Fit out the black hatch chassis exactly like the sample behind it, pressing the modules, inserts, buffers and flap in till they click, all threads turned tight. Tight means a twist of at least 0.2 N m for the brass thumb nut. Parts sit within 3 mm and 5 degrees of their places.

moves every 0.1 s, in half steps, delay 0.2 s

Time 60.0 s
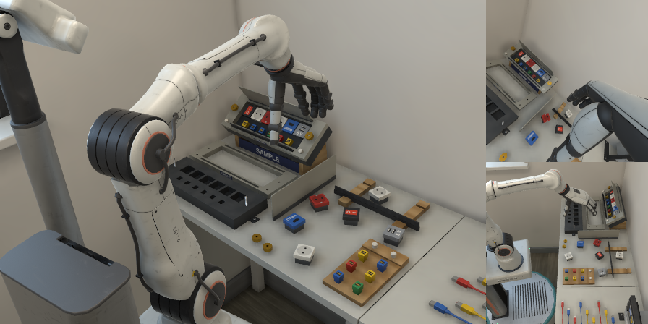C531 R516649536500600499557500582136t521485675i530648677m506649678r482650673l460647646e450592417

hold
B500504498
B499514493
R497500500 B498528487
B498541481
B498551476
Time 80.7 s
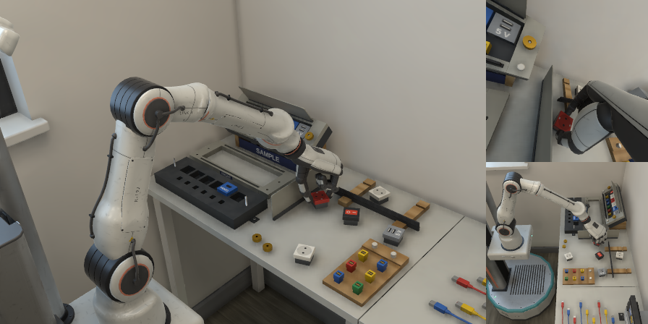C531 R535719562500600499595500531021t522537676i521598678m509562595r486558585l470557576e439607482

R493392502500504500500
R463404512500516500500m500502498r499502498l500501498
R427430526499528502500
R401464538499536502500
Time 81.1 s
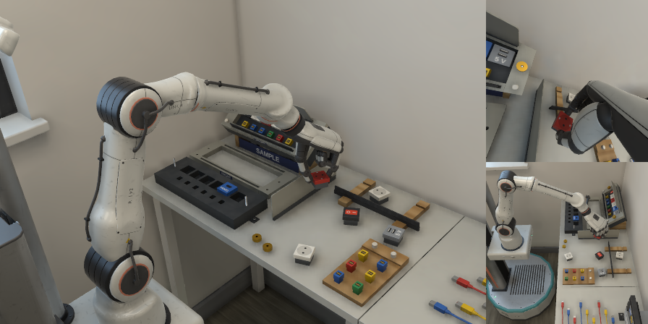C531 R532696563500600500597499525022t521537676i521598677m509563590r486559581l469559573e432604478

R388488543499540502500r500502499
R384500545499542502500
R384502545497544503500
R387502545497544503500
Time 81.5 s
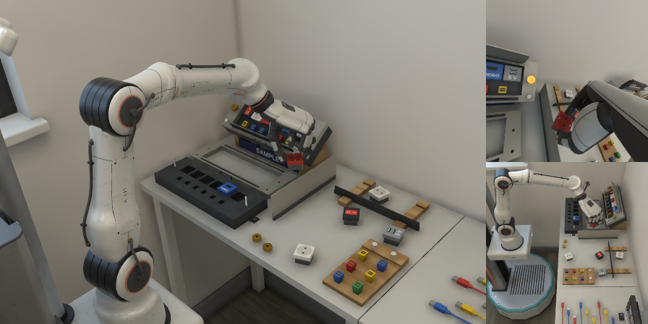C531 R512691571501600501600499500022t521537676i521598677m509564589r486561580l469559572e427604479

R384502545497544503500
R381502545497546503500
R384502545499544504500
R386502546499542504500
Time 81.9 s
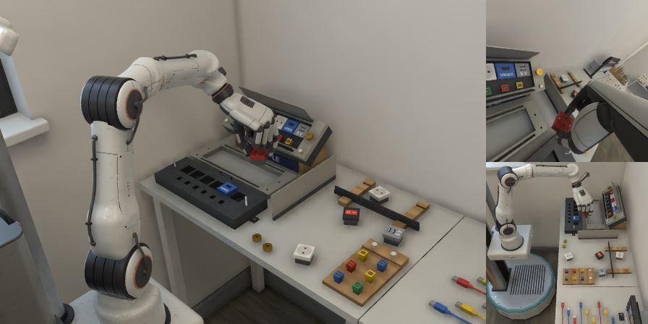C531 R484691582501600500592499462022t521537676i521598677m509564589r486561579l469559572e425607491

R388504543497540503500
R392516541497536503500
R405532536500532503500
R442554521500520503500
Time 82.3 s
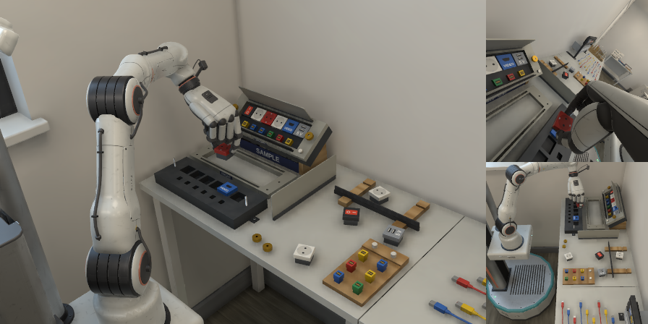C531 R462691590501600500579499438022t521537676i521598677m509564589r486561579l469559572e421614507

R479566506500508503500
R498560499
R503542497
R501528496
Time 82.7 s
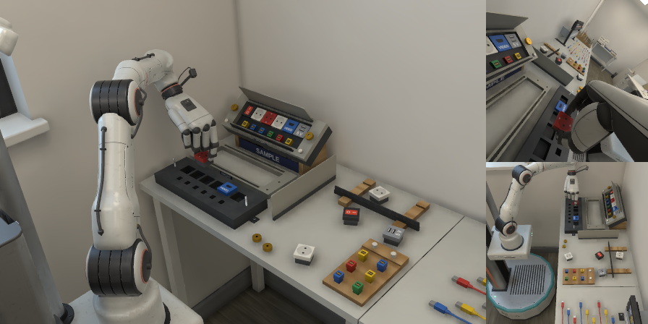C531 R451704595500600500570499429022t521537676i521597677m509564589r486561579l469559572e420618514

R500518497
R500508497
hold
hold
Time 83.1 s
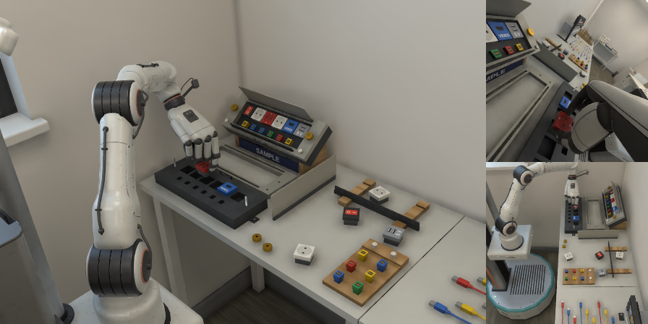C531 R451709595500600500570500429022t521537676i521597677m509564589r486561579l469559572e420619515

hold
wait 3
Rt500520495i504479495
hold
hold
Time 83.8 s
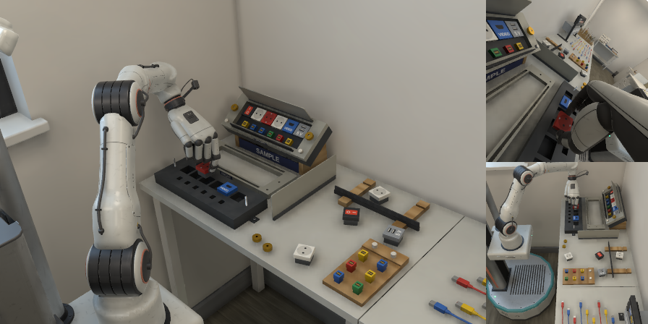C531 R451709595500600500570500429022t521537676i521598678m509564589r486561579l469559572e420619515

R504512498498496514500
R507524498498492527500
R507524498499494520500
R504514498t503520495
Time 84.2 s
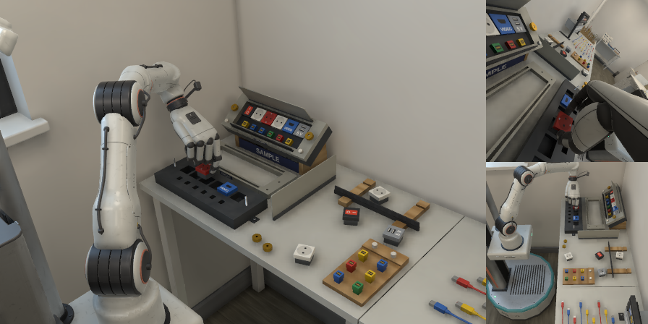C531 R451712595490599498572506431022t520537676i523598678m509564589r486561579l469559572e422619515

R507506498
R511502496501500496500
R500506497501500480500
R487512497501500466500
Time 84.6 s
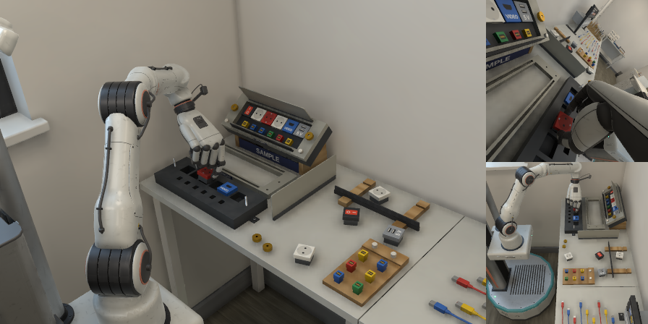C531 R453714595489599498573507432023t519536676i523596678m509564589r486561579l469559572e423620516

R486516498500500473500t505523495i502482495
R490514496
hold
hold
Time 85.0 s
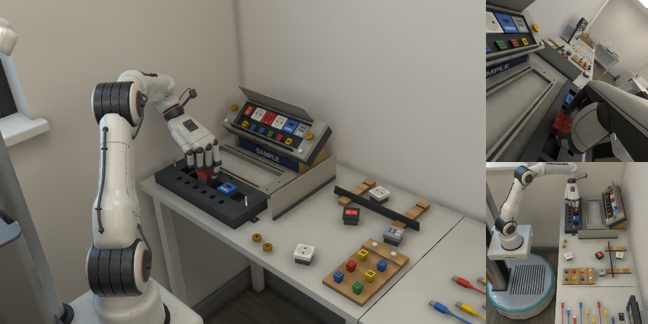C531 R451717595504600498573496432023t523536676i523597678m509564589r486561579l469559572e419620517

hold
Rt500516496i501485496
Rt500505499i500495499
Rt500499500i500501500
Rt500499500
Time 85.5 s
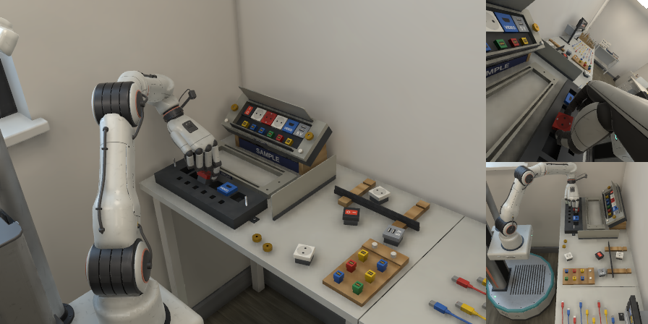C531 R451717595504600498573496432023t523536676i522597678m509564589r486561579l469559572e419620517

Rt500498500i501501500
Rt500498500i501502500
Rt500496500i500503500
Rt500497500i500503500
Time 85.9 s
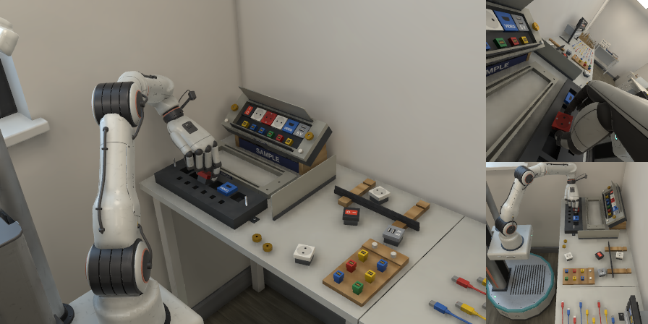C531 R451717595504600498573496432027t523534677i523599678m509564589r486561579l469559572e419621517

Rt499497500i499501500m500498506r500500504l500499502
Ri499501500m500497510r500499506l501497507
R498494499t499499500m500498511r500498505l501498505
R498478499m499500509r500497508l501498508
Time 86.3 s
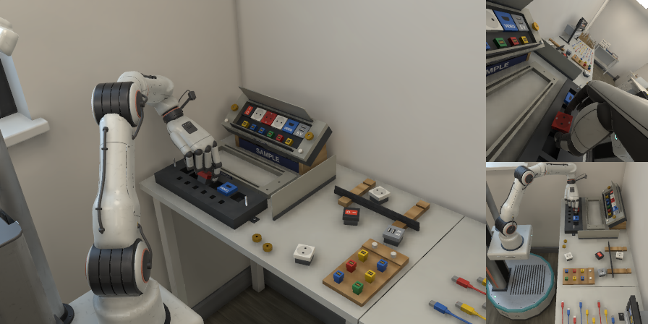C531 R451717594504600498573496432031t523530677i522602678m509562593r486561582l469558573e419620517

R505460494498500499500t499500500
R525464477488500489500m500501503r500498506l501499505
R541486462480500483500r500500503
R531516471485500487500r500500502l500500502
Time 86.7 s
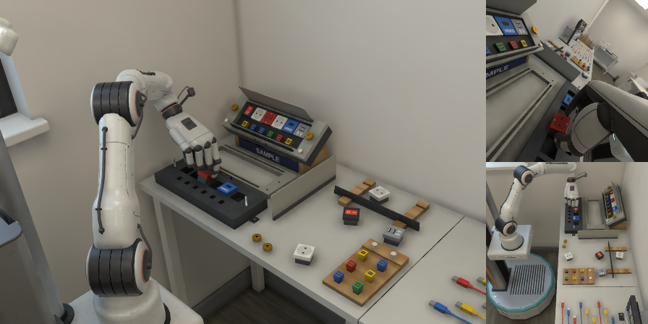C531 R453711592507600495573491432031t522530677i522603678m509561604r486557591l470555583e419620516

R514540483m500500501r500500501
R508560488t501515499
R506572487t502517499l501500500
R507572482t504517499
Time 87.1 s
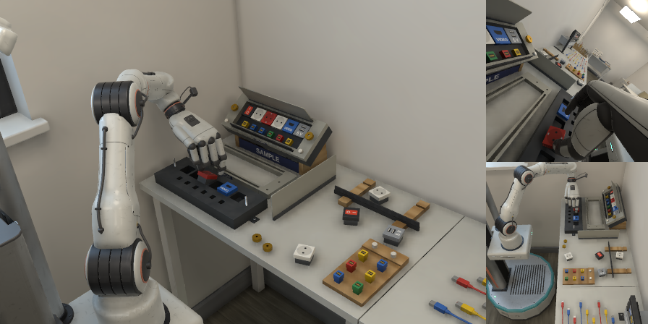C531 R456711591511599493572487432042t519519677i522603678m509562605r486557593l469555585e419619516

R503502503500500500500t505512500i499504500
Rt506511501
hold
R498506496t500496501
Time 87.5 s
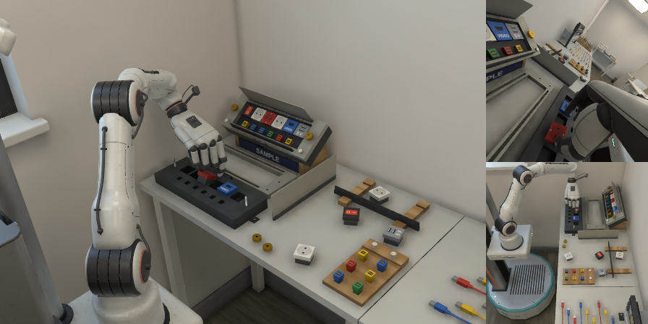C531 R457711592505600498572495431031t522532676i521606678m509562605r486557593l470555585e420619514

Rt498492500i500501500
Rt497491500
Rt497491500
Rt497492501
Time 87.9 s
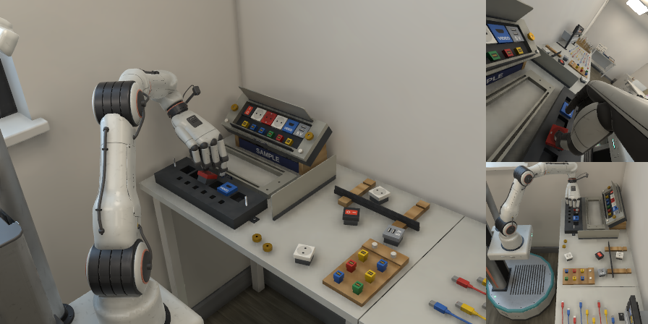C531 R457711592508600496572491432033t523531676i521607678m509562605r486557593l470555585e420619515

Rt497493501
hold
Rt496494500
R498504496t496494500
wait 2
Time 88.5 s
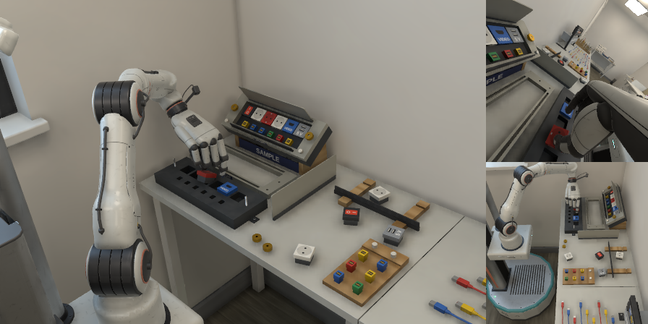C531 R457711592508600496572491432039t522524676i521608678m509562605r486557593l470555585e420619515

hold
Rt496496501
R499506492494500498500t496495501i500501500
R501508480485500493500
R503504476484498491500t495496500i500501500
R501492477
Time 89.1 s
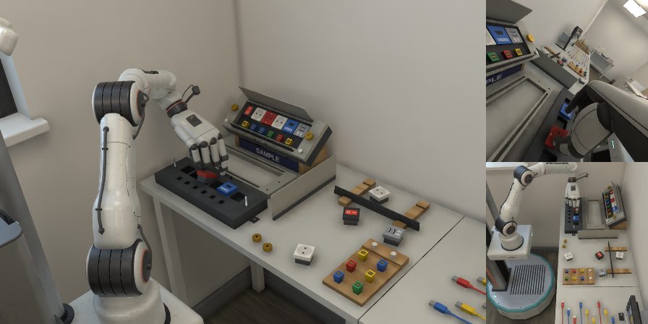C531 R457710591511599492572487432042t524522677i521608678m509562605r486557593l470555585e419620516

R512486468493496499500t491501499
R529482451497494500500t492505499
R548480433500492500500t499505499
R563482412503490503500t503504500
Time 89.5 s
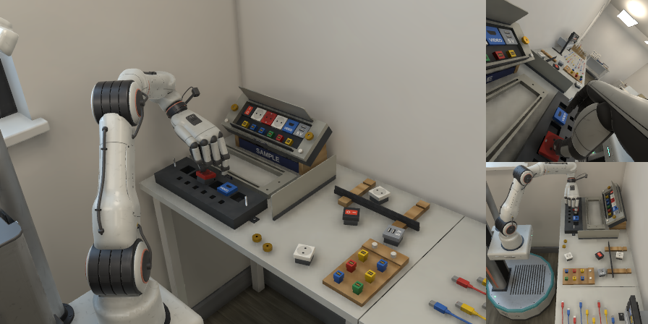C531 R461708584512599488573483434045t517520677i521609678m509562605r486557593l470555585e420617512

R571490400502490504500t504503500
R575494396502490504500t503501500
R575496396505488504500t502501500
R575496396505488504500
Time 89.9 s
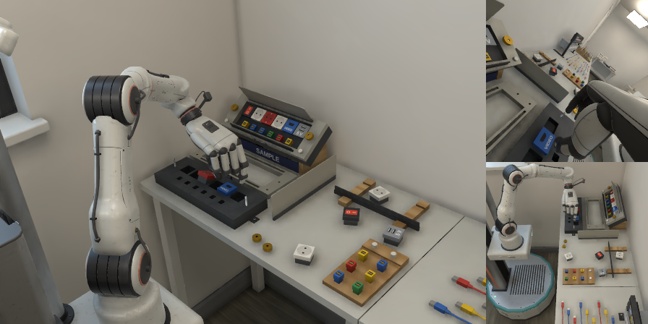C531 R476706564510599492579487440040t520524676i521609678m509562605r486557593l470555585e423607492

R574496397502488504500
R577498397502486504500
R575498398503488503500
R577500397503488503500
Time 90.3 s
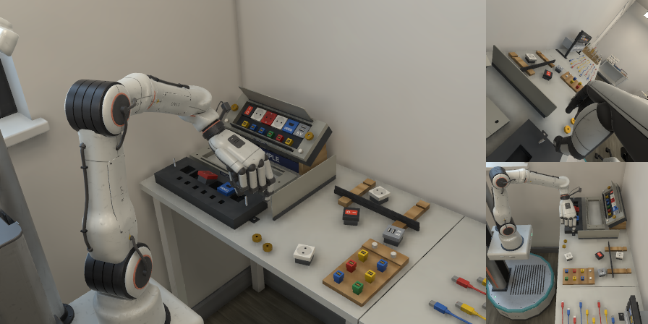C531 R494706539505600496586494449040t521524676i521609678m509562605r486557593l470555585e421602471

R577504397502488501500
R575510398502490501500
R566516409502492501500
R556518424500492500500
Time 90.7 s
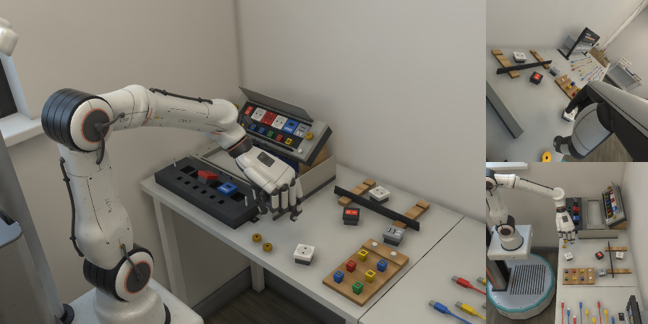C531 R509707520501600499590498456040t521524676i521609678m509562605r486557593l470555585e415601459

R542520446498494499500
R529522464498498499500
R517520478
R508516491500500497500
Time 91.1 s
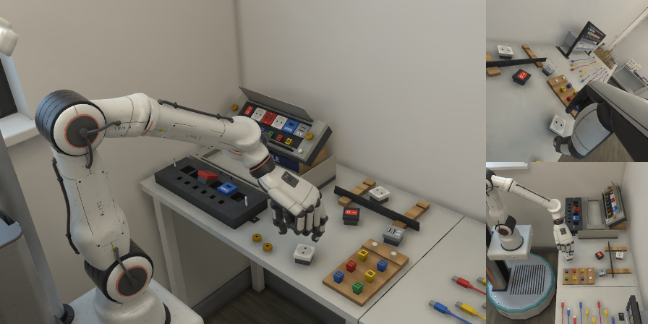C531 R519713507499600499592501461040t521524676i521609678m509562605r486557593l470555585e414601459

R503512497
R501506498
hold
hold
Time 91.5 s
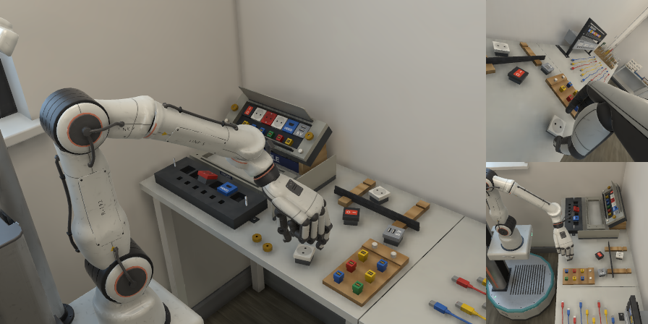C531 R519715506500600499592500461040t521524676i521609678m509562605r486557593l470555585e415601460

hold
hold
R499500502
R497500503
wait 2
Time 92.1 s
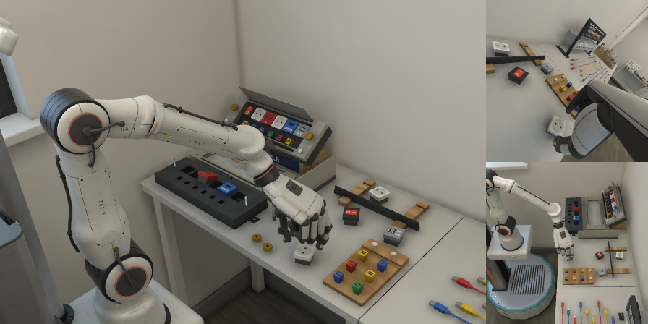C531 R519715507500600499592500461040t521524676i521609678m509562605r486557593l470555585e415601460

hold
R500524500500498500500t500505500i500495500
R503546500
R503544500t500505500i500495500
R500526500t500504500i500496500
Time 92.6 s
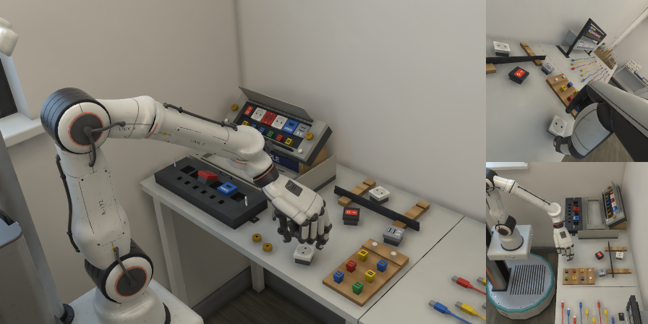C531 R519719507500600499592500461036t521527676i521606678m509562605r486557593l470555585e418601462

R498510499t500504500i500496500
Rt500504500i500496500
Rt500504500i500496500
Rt500504500i500496500
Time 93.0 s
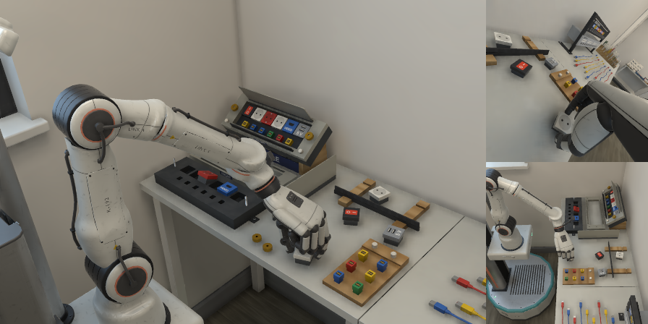C531 R519724507500600499592500462029t521532676i522601678m509562605r486557593l470555585e419601464

Rt500504500i500495500
Rt500502500i500497500
Rt501510498i501489498m500500497r500500497l500501497
Rt502519495i503481495m500499495r500500496l501500496
R500498500t502522494i503479494r500500496l501501496
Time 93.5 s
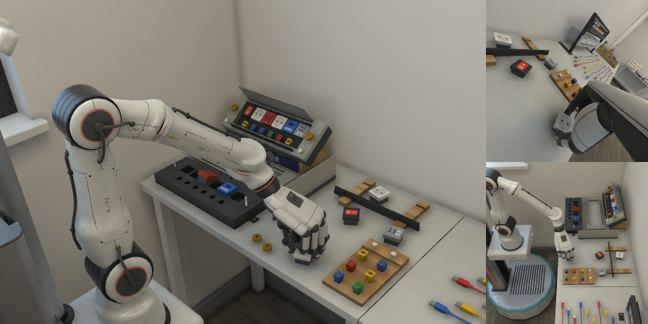C531 R520724507500600499592499462024t521535677i522598678m509562605r486557593l470555585e419601464

R500484500500498500500t502523495i503477494m500500495r500500496l501501496
R497466503m500500495r500500496l501501496
R487452515500492500500i502478494m500500496r500501496
R473448534502482501500t502522494m500500496r500501496l500501497
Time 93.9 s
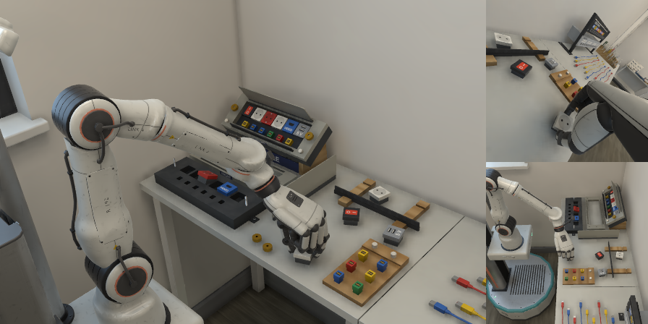C531 R520721507500600499593499462021t521536676i522597678m509561598r486557588l470557579e417601462

R454448558502474501500m500500496r500501496l500501497
R437454581500466500500m500500496r499501496l500501497
R428462594499460502500m500501497l500501497
R426472600500458503500m500502498r499502498
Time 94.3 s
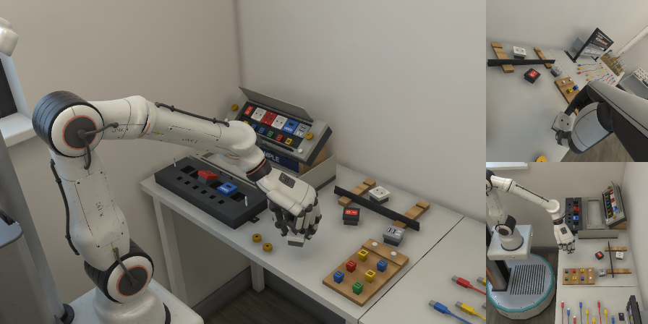C531 R510709519501600499598499480021t522537677i521597678m509561592r486558582l470558574e410602455

R426478600503456503500
R426484597503454503500m500502498r500502499l500501499
R425486599502454504500
R426490600502454504500
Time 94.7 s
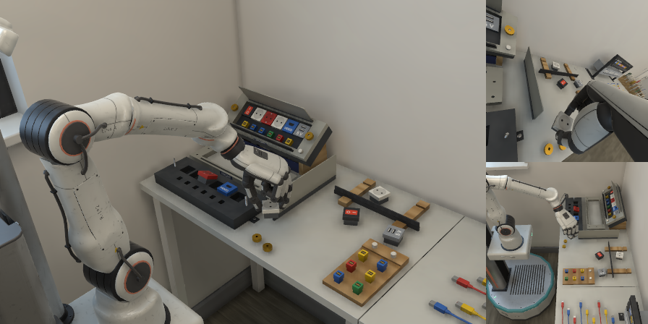C531 R494704541502600498599498513022t522537676i521597678m509564590r486560580l469559572e410602451

R426494600503454503500
R425498599503456503500
R425502599503458503500
R427508596503460503500
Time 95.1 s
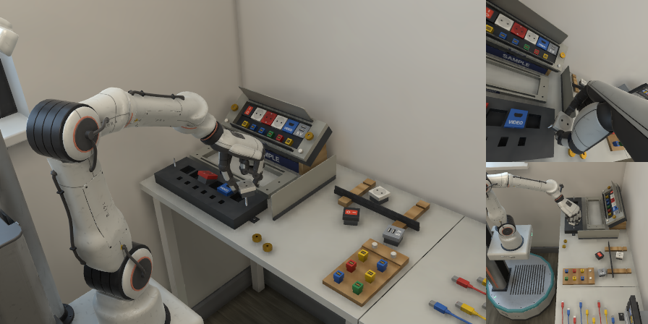C531 R479703560502600498591499542023t522537676i521597678m509564589r486561580l469560572e414601455

R436514585503466503500
R451518566503476503500
R465518546505484504500
R478518531503488503500
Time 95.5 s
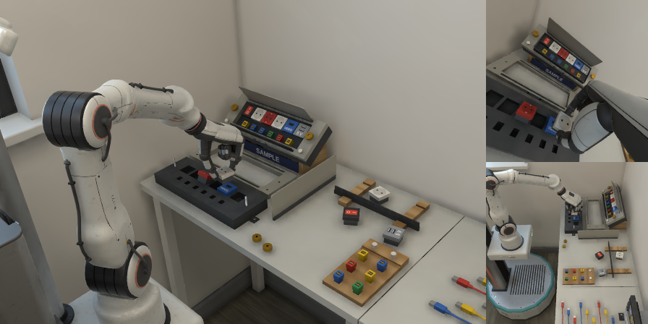C531 R464705580502600498576500564023t522537676i521597678m509564589r486561580l469560572e417601464

R488518516503492503500
R495516506
R500508500
hold
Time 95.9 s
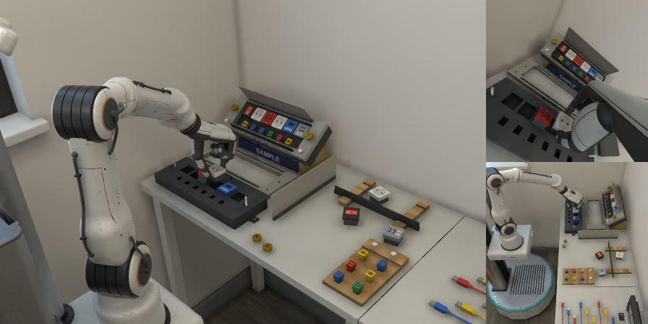C531 R459709586501600499571500570023t522537676i521597678m509564589r486561580l469560572e418601468

hold
hold
Rt500522494i503477494
hold
R501498496
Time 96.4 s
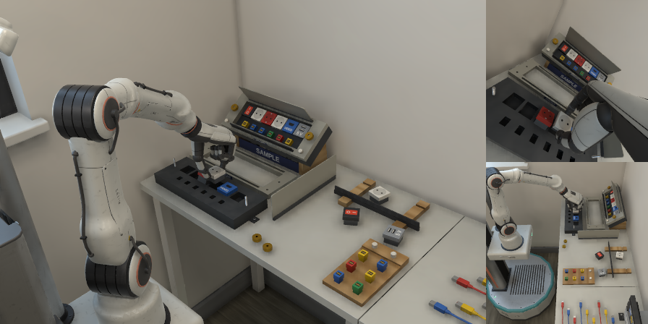C531 R459710586501600499571500570023t521537676i521597678m509564589r486561580l469560572e418601468

hold
hold
hold
R494512498499500486500
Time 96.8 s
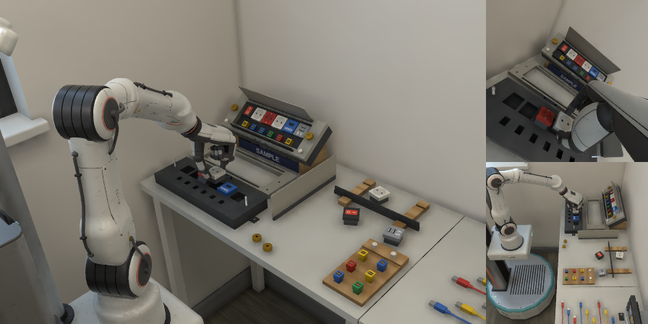C531 R460710586501600500571500570023t520537676i521597678m509564589r486561580l469560572e418601468

R490522496499500470500
R489522498499500470500
R493518499500500484500
R496514499501500496500
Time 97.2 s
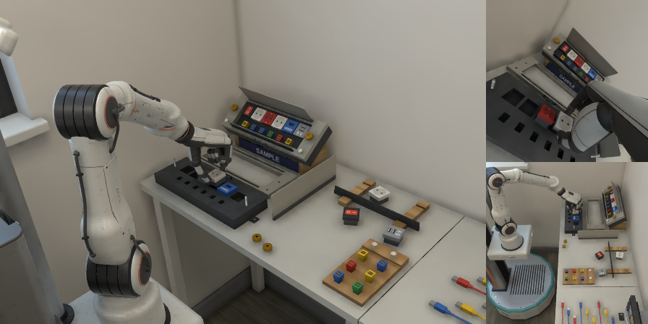C531 R459713586517599499570489570023t520537676i521597678m509564589r486561580l469560572e418602470

R491506498
R491502498500500506500
R503506497500500521500t503521495
R511512496498498533500
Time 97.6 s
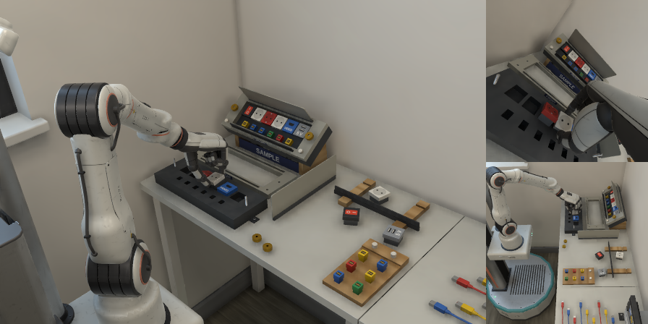C531 R458715586518598500571488570022t520538676i521598678m509564589r486561580l469560572e418602471

R514510496499498526500
R508508497
R504504495
hold
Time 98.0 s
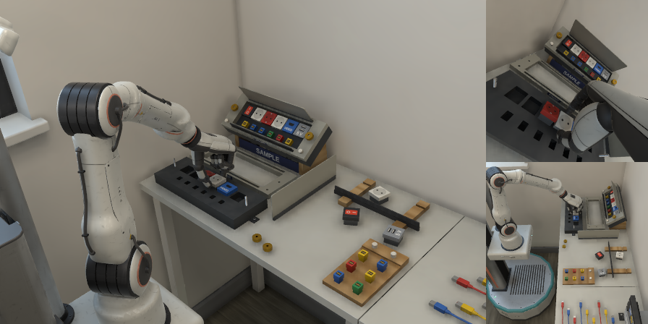C531 R459718586502600499571500571022t521538676i521598678m509564589r486561580l469560572e419602472

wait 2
Rt501511497i502486497
Rt500501500i500499500
R501500498t500499500i500501500
Rt500499500i500501500
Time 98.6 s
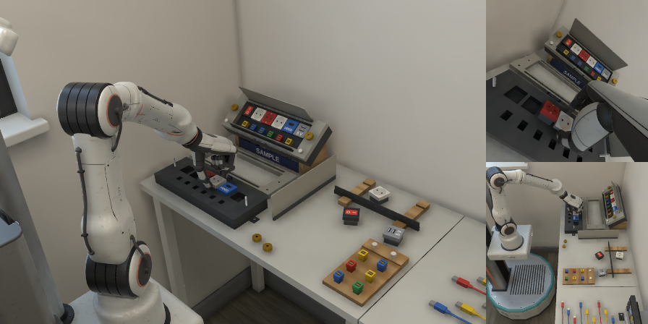C531 R459718586502600499571500570023t521537676i521599678m509564589r486561580l469560572e419602472

Rt500498500i500501500
Rt500498500i500502500
Rt500494500i500505500m500498505r500498503l500499502
Ri501503500m500499508r500499505l501497508
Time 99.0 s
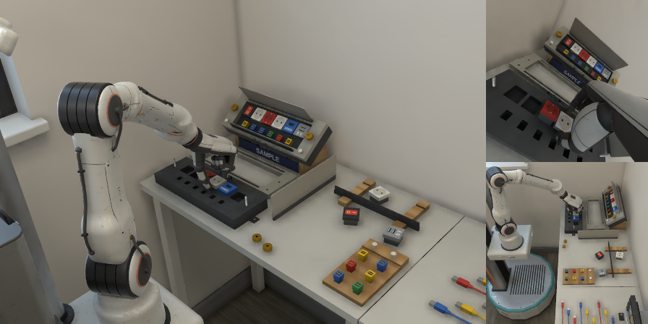C531 R459718586501600499571500570027t521535677i521601679m509564589r486561580l469560572e419602472

Rt501497500i501501499m500499508r500499505l501498505
Rm500500509r500498509l501498508
R500488497i500499500m500499508
R500468497m500499506r500499506l501498504
